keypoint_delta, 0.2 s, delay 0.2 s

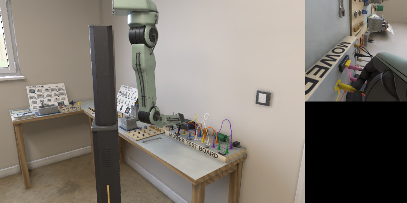R 252 597 1590, 68 54 50, -59 0 81, 0, tips 21 45 127, 25 67 130, 8 52 87, -14 49 77. Base. Camera 671, 0 23 97, 100 0 0

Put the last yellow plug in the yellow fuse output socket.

R500501500503500496496500505t501494502i499507500m500500503r500500502 B500500500
